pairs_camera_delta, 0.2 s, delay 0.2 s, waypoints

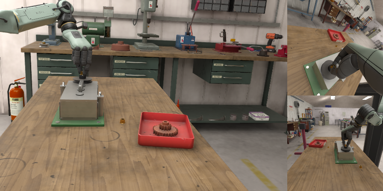R -250 -103 1188, -5 96 27, 65 23 -72, 2, tips 19 41 148, 22 71 150, 8 54 76, -13 52 67. Base. Camera 364, 6 -96 -26

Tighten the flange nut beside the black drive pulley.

position x=+0 y=-1 z=+0 rotation rx=-0.7 ry=+7.0 rz=+2.5 grip=-2 thumb thumb_x=+1 thumb_y=+10 thumb_z=-3 index index_x=+1 index_y=-11 index_z=-4 middle middle_x=+0 middle_y=+0 middle_z=+0 ring ring_x=+0 ring_y=-1 ring_z=+0 | base forward=+0 left=+0 turn_left=+0.0
